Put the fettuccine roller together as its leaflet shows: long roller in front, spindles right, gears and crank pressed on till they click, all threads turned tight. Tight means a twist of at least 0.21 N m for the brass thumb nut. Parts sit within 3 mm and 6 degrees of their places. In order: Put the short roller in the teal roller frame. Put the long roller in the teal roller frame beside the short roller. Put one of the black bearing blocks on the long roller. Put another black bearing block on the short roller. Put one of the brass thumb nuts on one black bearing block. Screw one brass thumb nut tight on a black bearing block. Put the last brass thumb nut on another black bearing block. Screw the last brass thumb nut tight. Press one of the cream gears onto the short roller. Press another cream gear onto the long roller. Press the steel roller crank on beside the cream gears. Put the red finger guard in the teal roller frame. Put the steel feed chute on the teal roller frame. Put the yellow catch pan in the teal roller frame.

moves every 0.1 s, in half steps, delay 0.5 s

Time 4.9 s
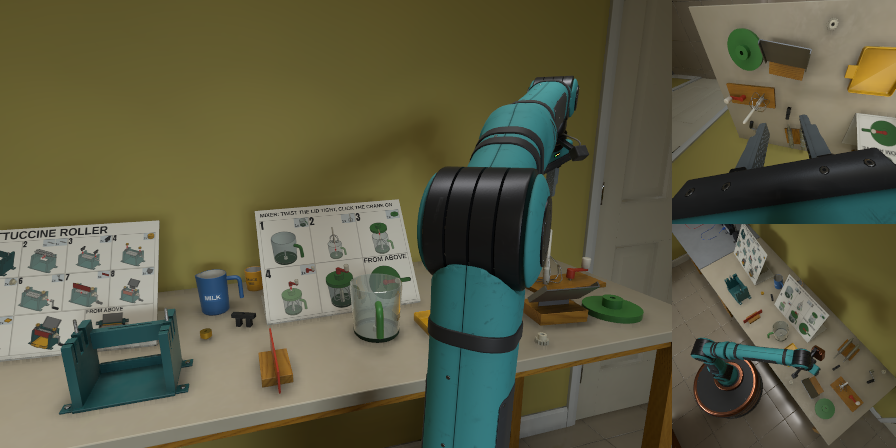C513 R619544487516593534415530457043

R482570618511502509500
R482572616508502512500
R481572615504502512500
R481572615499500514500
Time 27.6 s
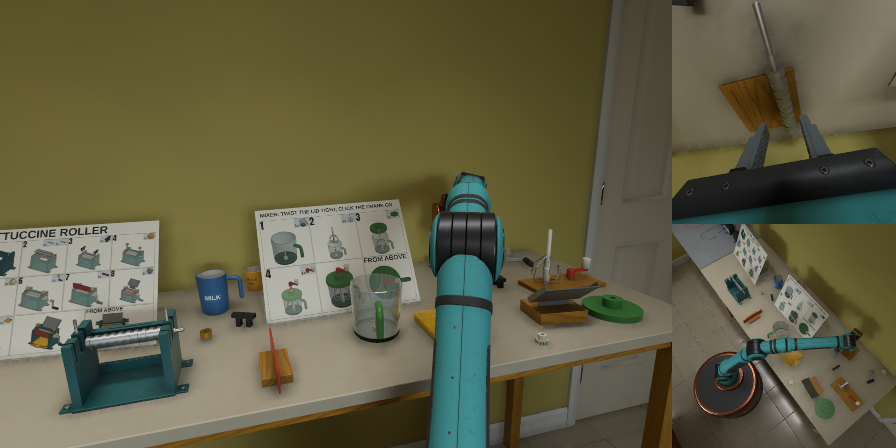C513 R591600570487594532407500462043

hold
hold
R497496497
R495496496
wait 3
R495514502
R491532505500498500500
R488546508
R490546509
R492540508
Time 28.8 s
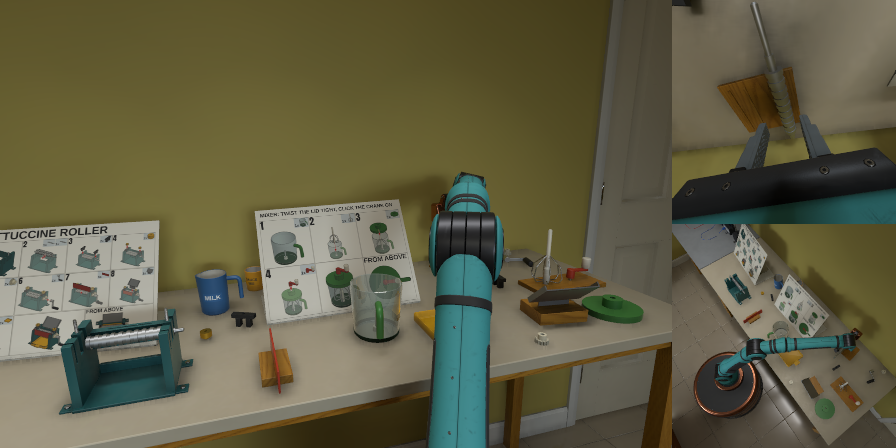C513 R590600570487594532407500462043

R492536508
R495528507
R497520503
R498510499
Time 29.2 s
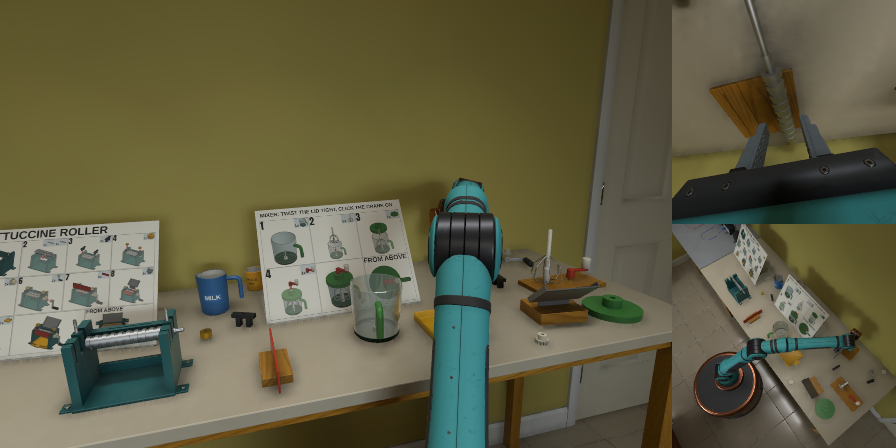C513 R589607571487594531408500462043

hold
R499498497
hold
R501496498501500498460
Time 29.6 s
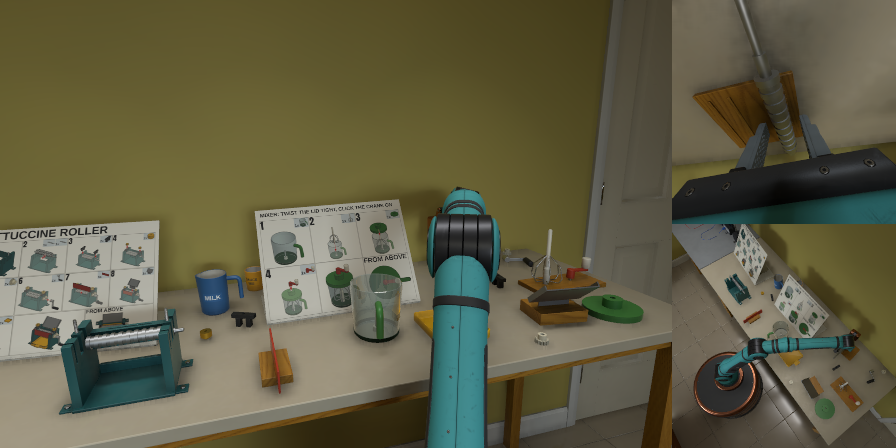C513 R588612573487594531408500462043

R501496498501500498460
R499496497500500500465
hold
R499488497
R499472497
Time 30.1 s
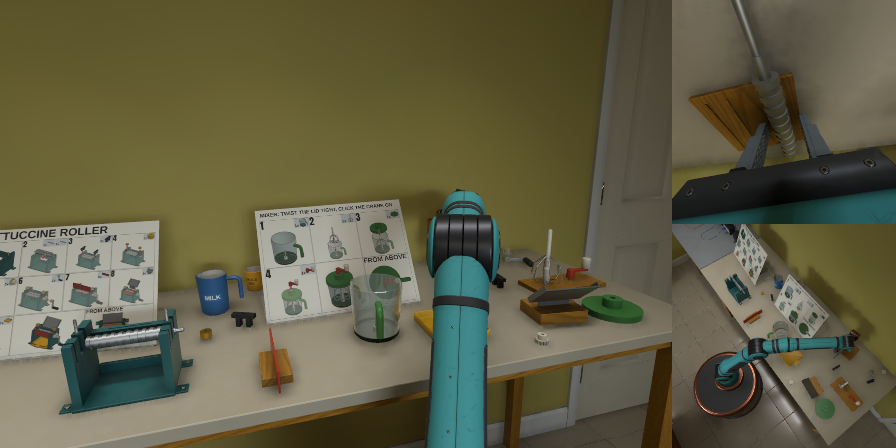C513 R588613573487594531408500462043

R499458497
R499450497
R499456497
R501470498
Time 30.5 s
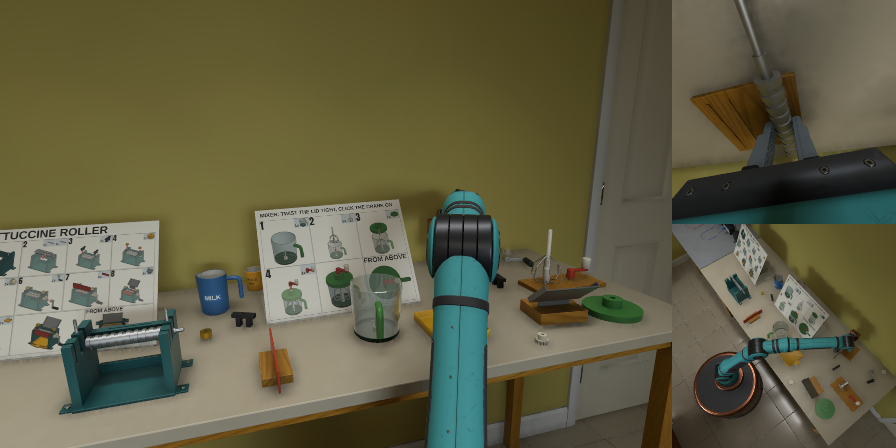C513 R588613573487594531408500462024

hold
hold
hold
hold
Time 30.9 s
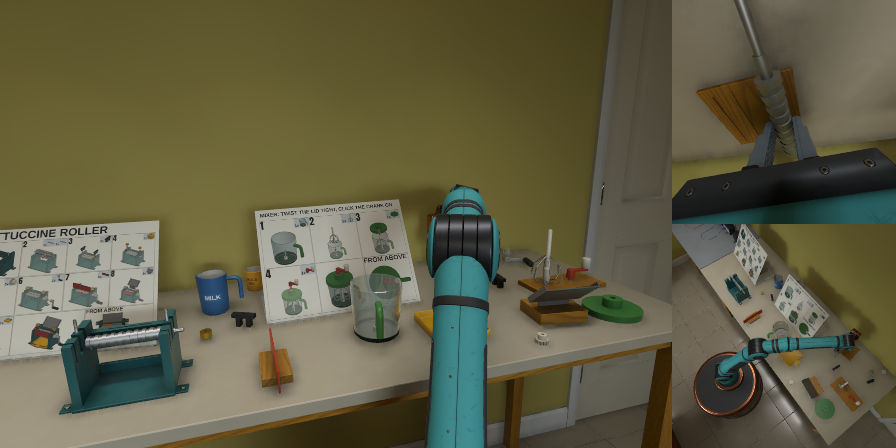C513 R588609573487594531408500462024

R501464498509502495500
R502434501520502489500
R502390501531504483500
R503366503537506478500
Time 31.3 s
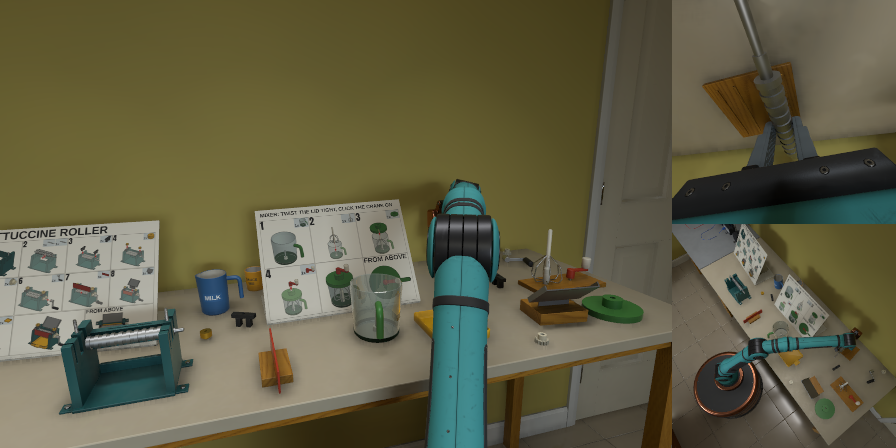C513 R588606573487594531408500462024

R505352504542506476500
R504346506542506475500
R500342500543506475500
R493342495543506475500
R478348482542502476500
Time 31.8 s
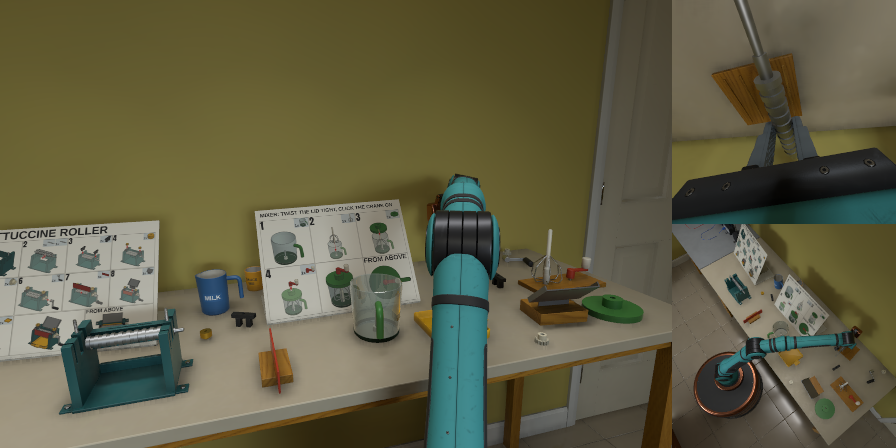C513 R588598573492592539407507463024

R459358469539496476500
R437380449531490479500
R416406434521486483500
R399438420512480487500
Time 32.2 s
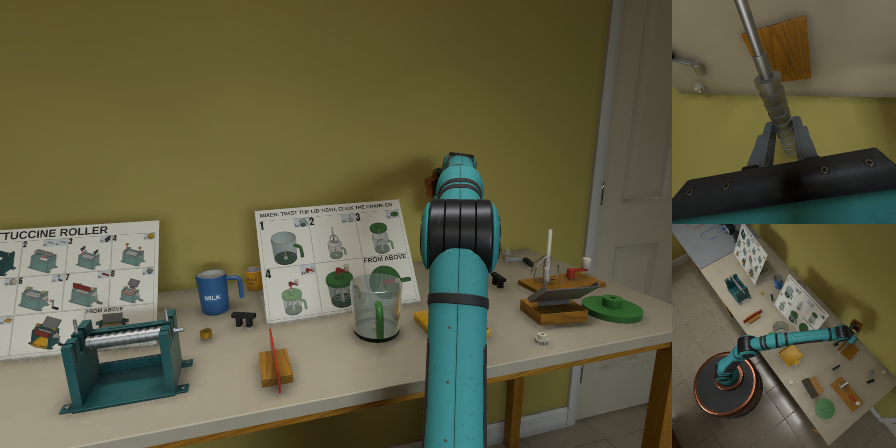C513 R589574575505581559409527470024

R389462412503478490500
R385482408498476493500
R384490406494476494500
R383496407491474495500
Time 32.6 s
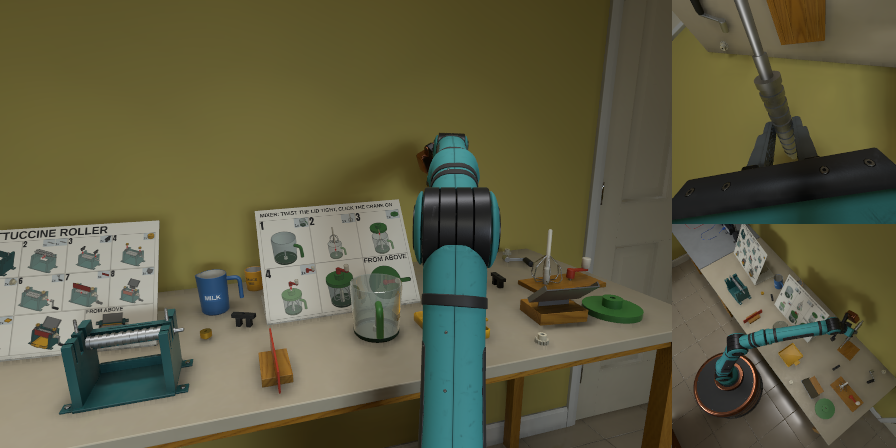C513 R582549570514563576415547477024

R382498404492474494500
R382498404491474496500
R383498405491474495500
R382498404491474495500
